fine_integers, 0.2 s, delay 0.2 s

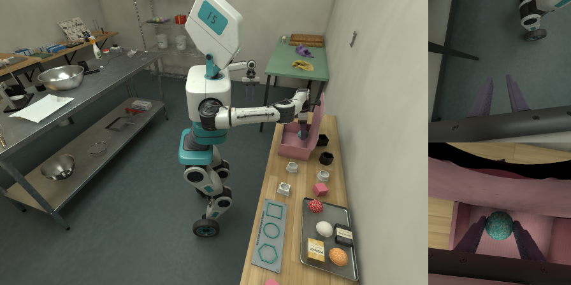R 589 -28 62, 22 -9 -97, -35 -94 1, 60. L 341 472 30, 0 -21 -98, -100 -1 0, 30. Base. Camera 70 -1004 852, -1 76 -65, 100 -1 -3
58884,-2799,6179,30228,-5392,3690,6049,34117,47186,2953,21153,-21017,2183,2971,0,0,0

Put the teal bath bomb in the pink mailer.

58926,-2784,3479,30315,-5417,3753,7246,34105,47196,2981,21179,-20987,2168,2971,-2,-2,-4
